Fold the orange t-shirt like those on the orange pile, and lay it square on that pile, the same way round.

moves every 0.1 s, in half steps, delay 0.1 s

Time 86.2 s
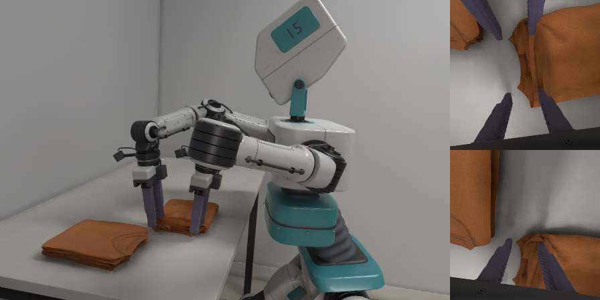C511 R457601487514599503520494598050e490525547 L487601481489599508521494598050e498526401

R500458500 L500460502498500500500
R503450512502500500500 L503450512502500500500
R506454525506500499500 L505452523506500499500e506474507
R507462533510500498500 L507462533508502498500
R508478535510500498500 L508478535510502498500
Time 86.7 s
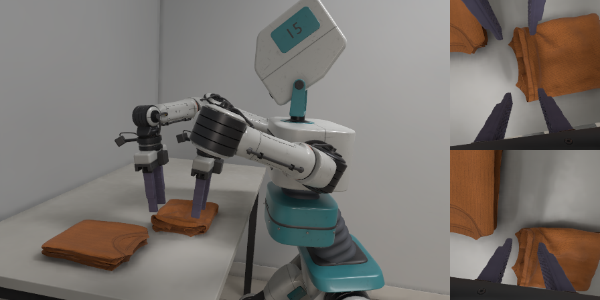C511 R457590490514599504520493598050e491520548 L488590484489599509520493598050e499520402

R507490531510500498500 L507490533510500498500
R504498520 L504498520
hold
R500500502
hold
R500502498500500500506 L500502498500500500506
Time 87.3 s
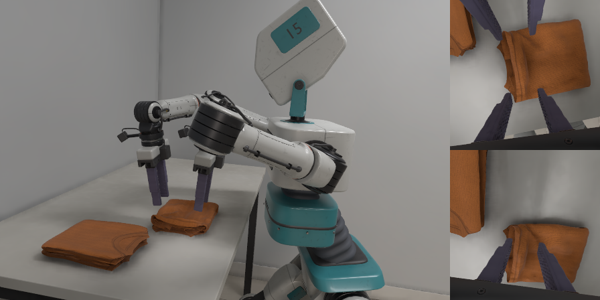C511 R459588496515598509520488597050e492517551 L489588489490599514521488597050e498519405

R497512488502498502500 L495512489502500498500
R497524476505498503500 L493524479503502495500
R496538472505500503500 L494538473505502495500
R494548475505500503500 L494546475503500495500
R496550482 L496550482
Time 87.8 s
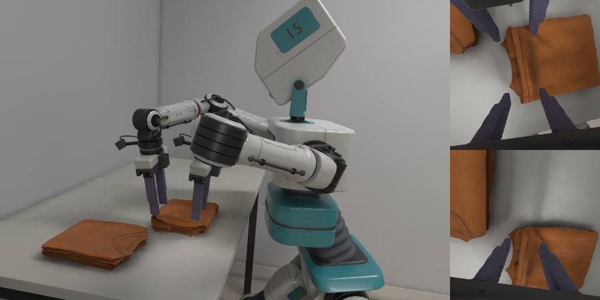C511 R458594491513598512519485597056e492520545 L488594485494598517521485597056e499524400

R498548490 L498550490
R499542496 L499542496500500500500
R500534498 L500534498
R500524498 L500524500
R500516500 L500516500
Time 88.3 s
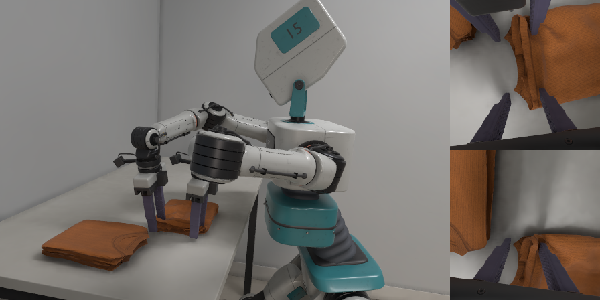C511 R457606489512598513519484597056e491527541 L487606483495598517521485597056e499531397

R500508500 L500508500
R500504500500500500495 L500502500500500500495
R500502502 L500502502
R501502504500500500490 L501504504500500500490
R502504508 L502504508
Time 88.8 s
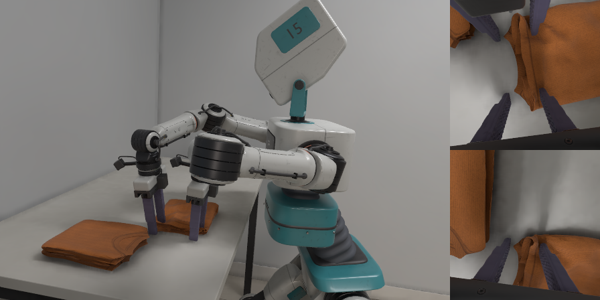C511 R457607489512598513519485597056e491528541 L487607483494598516521485597057e499532397

R502504508500500500485 L502504508502500500491
R502502508 L502502508
R499502506500500500493 L501502506500500500493e497494505
R499502506 L502504508e495492507
R501504506500500500496 L501504506500500500496
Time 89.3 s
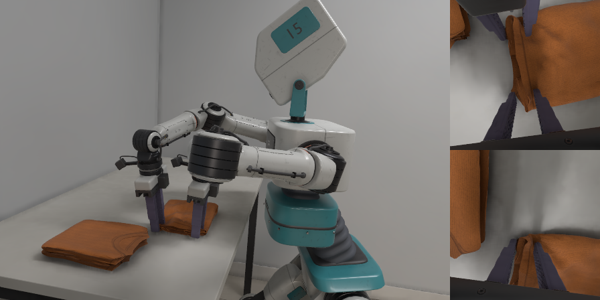C511 R458607491512598513519485597034e491527544 L488607485494598517521485597034e498532399

R501504506 L501504506
R499504506500500500494 L501504504500500498495
R500504508 L501504506
R501506506500500500496 L501504504500500500494
R502506508 L501504506
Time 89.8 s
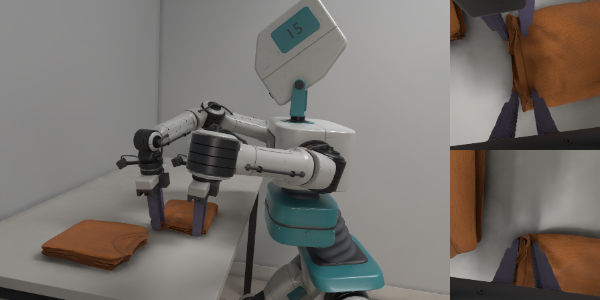C511 R458607492511598514519484597021e490527545 L488607486495598518521484596020e497531400

R500506508500500500492e499494504 L501506504498500500494
R500506508e501492504 L501506506
R501508506500500498495 L501506506500500498494
R502506508 L501506506
R502508510500500500495 L502508508
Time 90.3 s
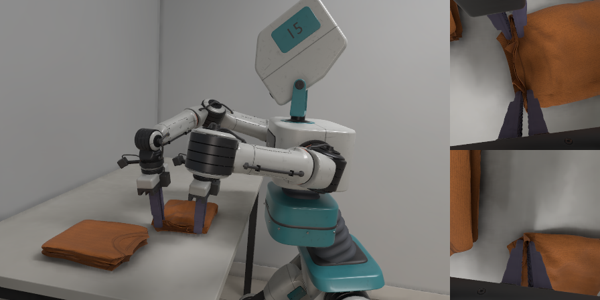C511 R458607494512598513519485597010e490525546 L488607488495598518521484596009e496531401

R502508508500500500495 L501506506498500500495
R499510506 L501506504498500500495
hold
hold
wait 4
R499502504 L502502502
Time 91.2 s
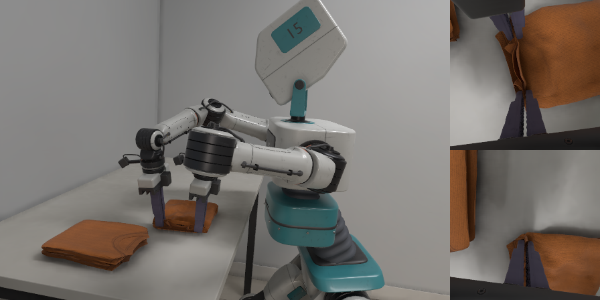C511 R459607495512598513519485597005e490524548 L488607489494598517521485597006e495530403

R499496504 L502496502
R499488504 L500486502
R498478502 L500478502
R498474502498500500500 L500476502
R500474500 L500474500498500500500
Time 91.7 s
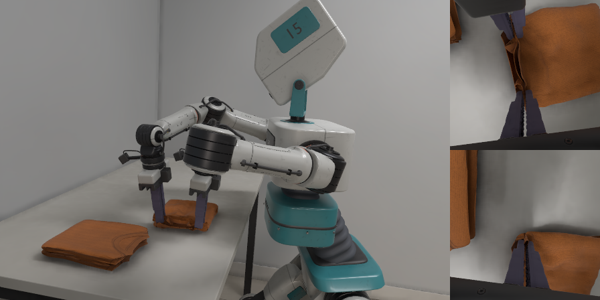C511 R459603495512598513519485597005e491523549 L489603489494598517521485597006e495529403

R500474500 L500474500
R500474502 L500476502
R500480502 L500480500
R500484500 L500484500
L500492500
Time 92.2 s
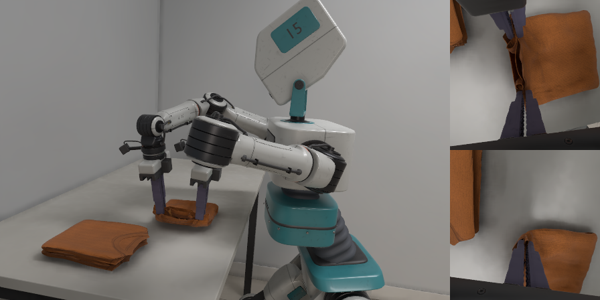C511 R459597496512599512519486597005e491519550 L489597489494599516521486597005e496526404

hold
L500500500
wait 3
R500498500498500500500 L500500500
R500492502 L500492502498500500500
R498484502496500501500 L501484504496500501500
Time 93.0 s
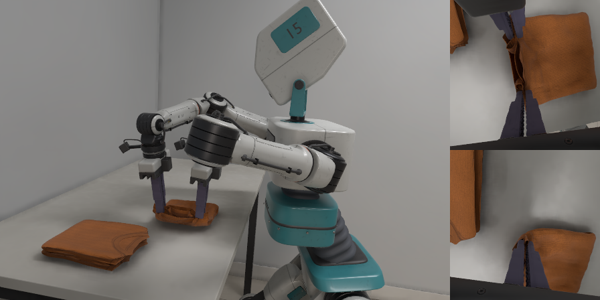C511 R459596496512599512519486597005e492519550 L489596489494599516521486597005e496525404

R501474504496500501500 L501472506494498501500
R501464504494502501500 L502462508494498501500
R501454506492502502500 L502454510492500502500
R501448506490500502500 L502450508490500500500
R501446506490500502500 L501448506490500500500
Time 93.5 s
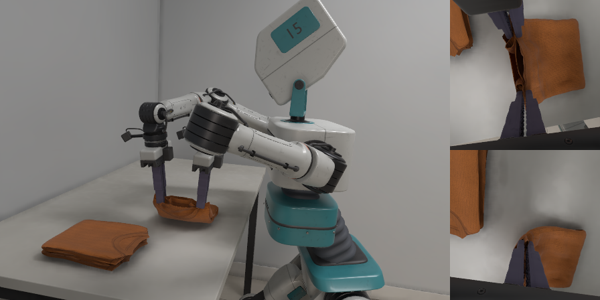C511 R459588497510599507520491598005e493514555 L489588491493599511521491597005e495519409

R501448506492500500500 L501448504490500502500e508458525
R501448506492502500500 L500448500490500502500
R501448504488504503500 L500448498490502502500
R499448504486508503500 L497448497488506503500
R497448503486510503500 L495448495487510505500
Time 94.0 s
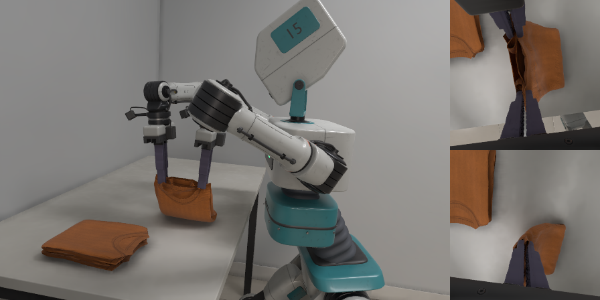C511 R459573498509600498521501598005e495508562 L489573492491600502521500598005e497509416

R493448504486512501500 L490448494485512505500
R490448502486514501500 L486448493485512505500
R487446505484514503500 L484448491485512505500
R486448503484514503500 L481448490487512505500e519464522
R486454503486512503500 L481454490487510505500e527456519
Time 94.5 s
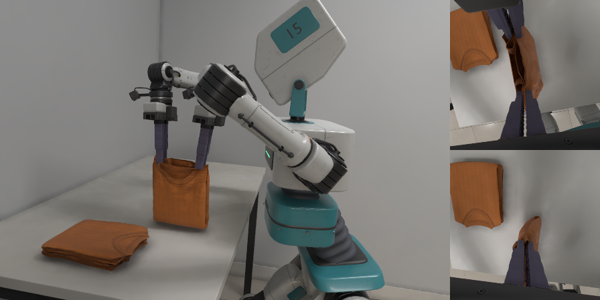C511 R457559499505598483532514594005e498504570 L486559490487599489531514594005e499502423

R488460503488510503500 L484460491489510505500e528458516
R490468502492508502500 L488470492491508504500e523470511
R492478502494506501500 L492480493494504501500e518480508
L495490495496502501500e511488504
L498496498
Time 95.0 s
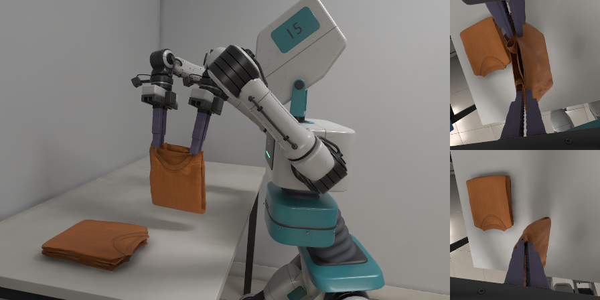C511 R454549500501596474540524589005e500502574 L482549488483597482538524590005e505493426

R500500500
hold
hold
hold
hold
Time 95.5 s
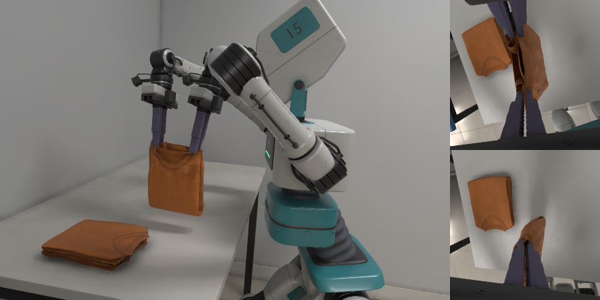C511 R454549500501596473540524588005e500501574 L482549488482597481538525589005e506492427

hold
hold
hold
hold
hold
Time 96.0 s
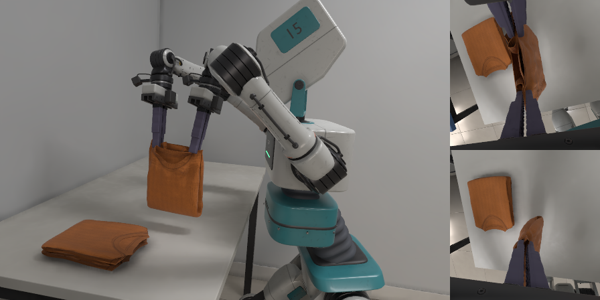C511 R454549500501596473540524588005e500501574 L482549488482597481538525589005e506492427

hold
hold
hold
hold
hold
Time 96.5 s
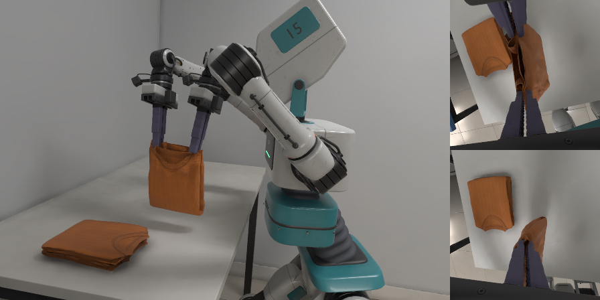C511 R454549500501596473540524588005e500501574 L482549488482597481538525589005e506492427

hold
hold
hold
hold
hold
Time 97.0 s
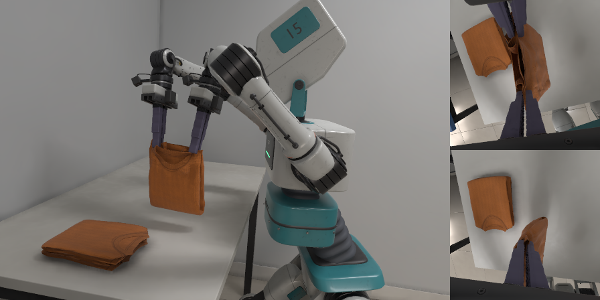C511 R454549500501596473540524588005e500501574 L482549488482597481538525589005e506492427

hold
hold
hold
hold
hold
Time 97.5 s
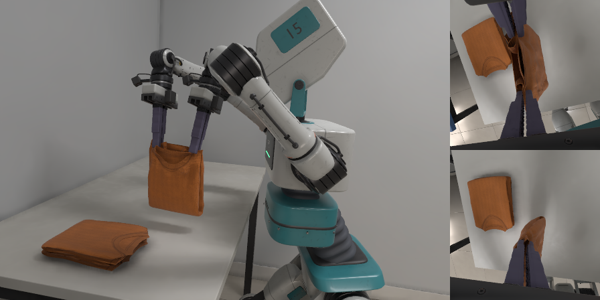C511 R454549500501596473540524588005e500501574 L482549488482597481538525589005e506492427

hold
hold
hold
Re484524503
Re475542506
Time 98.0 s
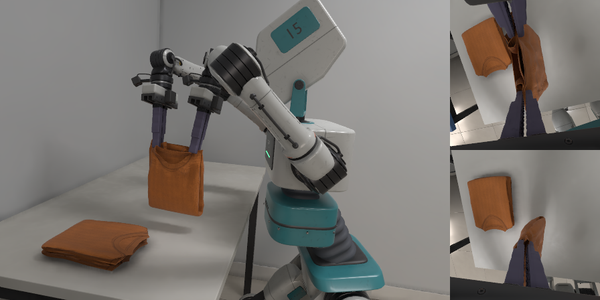C511 R454549500501596473540524588005e500501574 L482549488482597481538525589005e506492427

Re474544504
Re477542499
Re478542495
Re480542492
Re479542488
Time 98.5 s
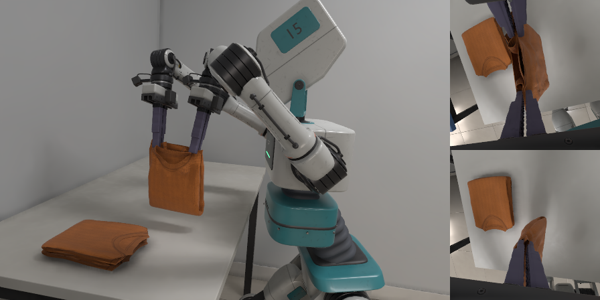C511 R454549500501596473540524588005e494513574 L482549488482597481538525589005e506492427

Re483540487
R496500499498504500500 L495500495500504500500
R491498496496508501500 L488498490498506502500e509494494
R489494494495512503500 L482496485497510503500e515486493
R486492493493514504500 L480494484495512503500e512490491
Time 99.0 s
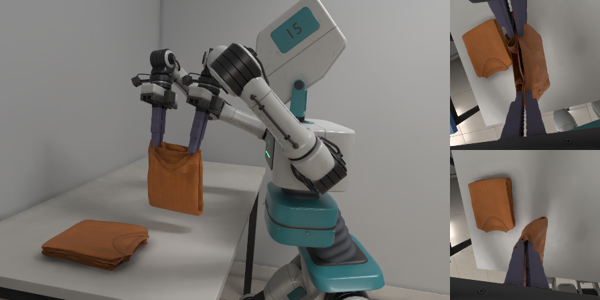C511 R453549499500596472543525587005e490520572 L481548486481596481540525588005e506492426

R482492492493518504500 L475492479493514506500e508498488
R477492489491522506500 L470492474493518508500e502502483
R475490487489524506500 L465492471492520508500e502504479
R471490488487526507500 L461492470491522506500e510498481
R466490487485530507500 L454490467489526506500e518494480
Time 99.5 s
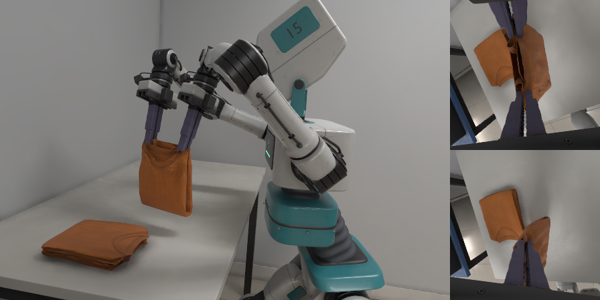C511 R448546497490593465556534576005e491520575 L473546480473594479551532580005e508491422

R464488485486534509500 L449488464490528510500e513500475
R466490483486536509500 L447490465490528510500e506508470
R464490483484536510500 L445492465488530511500
R462492486483536508500 L446492467488530511500
R462492486483534508500 L446492467488528509500
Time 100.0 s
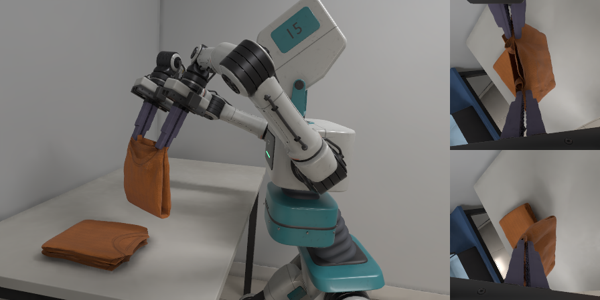C511 R438544493471587459573548549005e491521578 L460544471461589479566544561005e511492415

R464494483488532509500 L446494467488528509500
R464498485492528510500 L444496469490528510500
R466498485494524510500 L445496471492528510500
R466498487496522509500 L445496473494526510500
R466498487498520509500 L443498476496524511500
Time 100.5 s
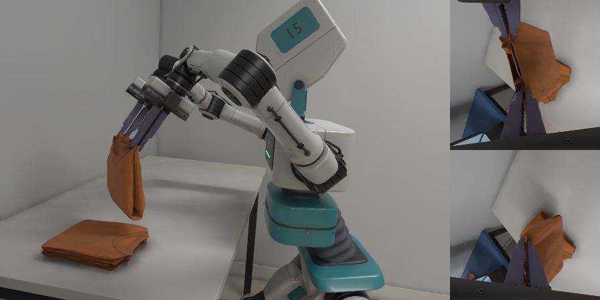C511 R428542488453579461579558522005e491520576 L445542462448583482575555537005e511497407

R466498485500520508500 L443498476496522511500
R466500485500520508500 L444500478498520511500
R466500487498520511500 L442500478500520510500
R466500487498520511500 L442500478500522510500
R468500485498520509500 L442500480498522511500
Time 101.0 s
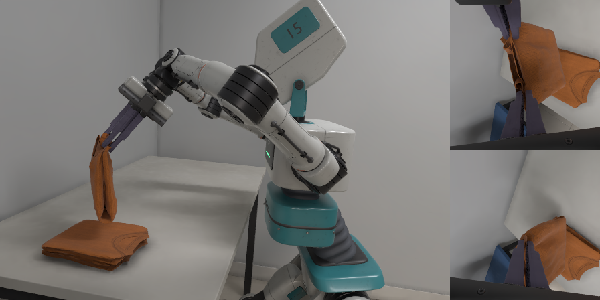C511 R419542485440575470577564507005e491518568 L429542456438578492576562520005e511505399

R468502485500520508500 L442502480499520513500
R468504486500520510500 L441502482499520513500
R468504486498520511500 L441502482498522511500
R468504485498518509500 L441504484500522510500
R472504486500518508500 L446504485500518510500
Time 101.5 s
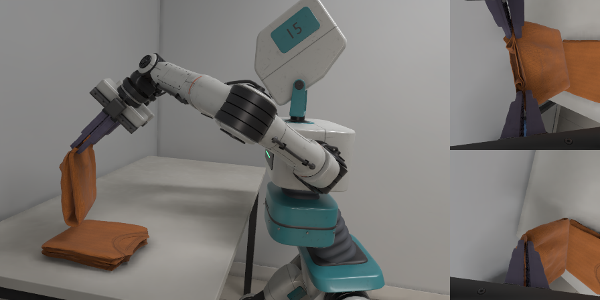C511 R410543480430569482571570492005e491518557 L413543450430572505572570504005e510512394

R475504487500516508500 L452504486500516508500
R477504489499514506500 L459504491498516509500
R479504490499512506500 L461504492500514508500
R486504491499510506500 L468502493499510506500
R488504492499510504500 L474502493499508504500
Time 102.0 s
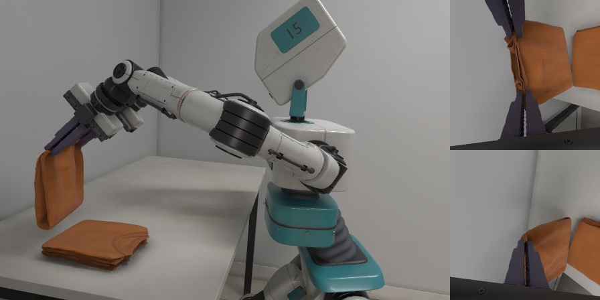C511 R403544477424564492565574482005e493519545 L400544447427566516566575493005e508518392

R491502496498508502500 L479502496499508504500
R491502496498506502500 L483504498
L492500500500502502500
R498500500500500502500
hold
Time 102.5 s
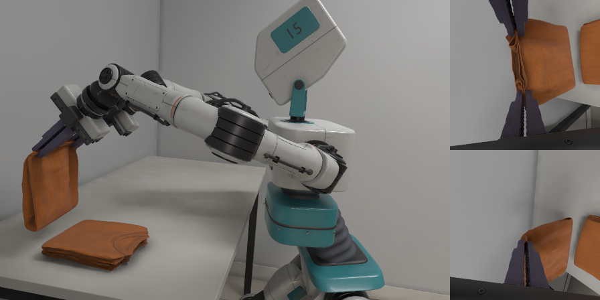C511 R401545476422562496561576477005e494520539 L395545446426564520563577490005e506520393

L500500500
hold
hold
hold
hold
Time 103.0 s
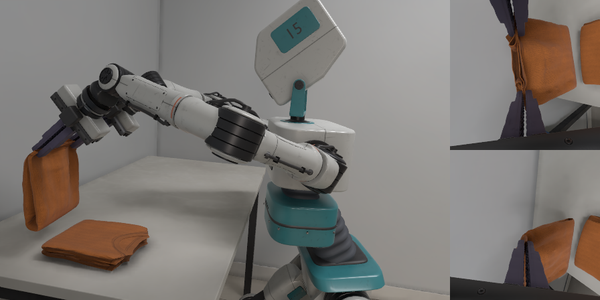C511 R401545476422562496561576478005e494520540 L395545446426564520563577490005e506520393

hold
hold
hold
hold
hold
hold
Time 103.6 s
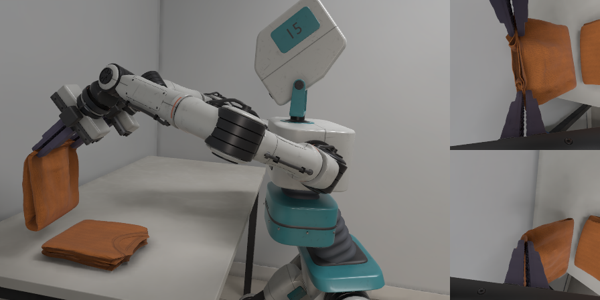C511 R401545476422562496561576478005e494520540 L395545446426564520563577490005e506520393

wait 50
R502506500500500498500 L500506500
R502514500 L502514500500502498500
R502520500500500498500 L502522500499502496500
R502524500499500496500 L504526499499500496500
R506530499499500494500 L506530499497500495500
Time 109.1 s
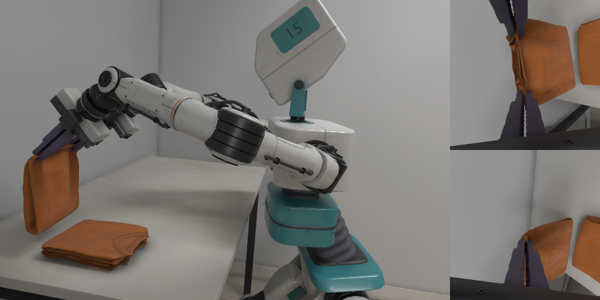C511 R401548476422563496562575478005e493521540 L395547446427565520564576489005e506521393

R510534498499500494500 L510532498497500495500
R516532497498500492500 L516532497498500492500e505500495
R523528495498500492500 L521530493498500492500
R531524493498500492500 L531524493498502492500
R535524492498498490500 L537524492498502490500
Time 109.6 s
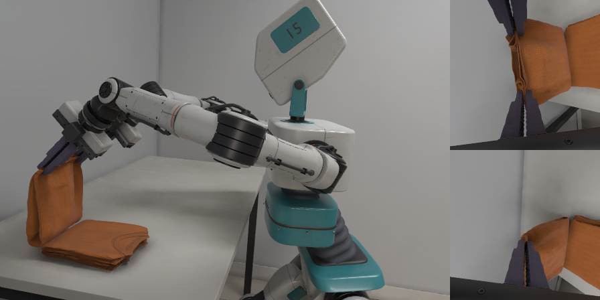C511 R405556475427568495567571477005e492524542 L398556445431570519569572488005e507522391

R538524494498498490500 L537522492498500490500
R537524492498500490500 L536524494498500490500
R535524492498500490500 L535526492498500490500
R533526493498500492500e491526506 L533526493498500492500
R533526493498500492500e488546503 L533526493498500492500
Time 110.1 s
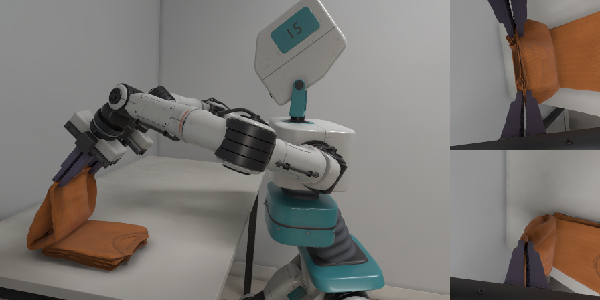C511 R414562473432573493573565477005e491525545 L408562443437575518574566487005e511524387

R533526493500500492500e492550500 L533526493498500492500
R531526493500498492500e494544499 L531526493498502490500
R531526493498500492500e496542499 L531526493498502490500
R529528494498500492500e497542497 L531528493498500492500
R529530494501500494500e499542494 L529530494499500494500
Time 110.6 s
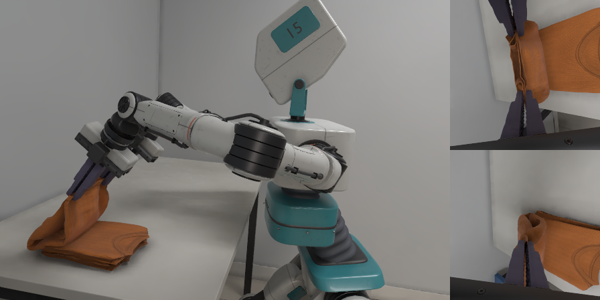C511 R423570471438578491577559477005e488537546 L417569441443580517579560485005e514525383

R529530494501500494500e500544492 L529530494499500494500
R527530494501500494500e504546491 L527530494499500494500
R527530494501500494500e504544491 L527530494499500494500
R527528494501500496500e505536493 L527528494499500494500
R527530494501500496500e506538490 L527530494499500494500
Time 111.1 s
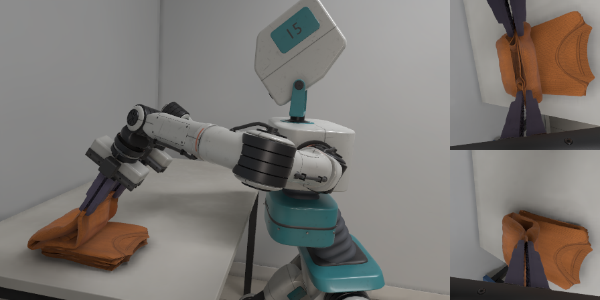C511 R431578469443581491581554477005e488549544 L425578439447583516582556485005e518528380

R527532494501500494500e506534490 L527532494498502492500
R527532494500500492500e506530490 L527532494498502492500
R525530494500500492500e507526492 L525530494498500492500
R521526495500500492500e507524494 L522526497498500492500
R516522497501500494500e507520492 L516522497499500494500
